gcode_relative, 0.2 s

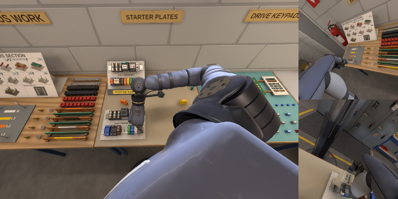R 295 -178 122, 0 -1 -100, -63 77 0, 16, tips 15 26 124, 15 68 125, 7 45 62, -10 42 56, -22 42 51. L 494 359 431, 0 0 -100, -100 0 0, 96, tips 15 12 123, 21 -106 124, 4 -106 125, -13 -107 122, -28 -104 102. Base. Head -44 57. Camera 100 -48 728, 39 -37 -84, -69 -72 0

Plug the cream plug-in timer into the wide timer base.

T1 G91 G1 X10.9 Y12.0 Z4.1 A0.3 B-0.2 C-7.8 S0.7
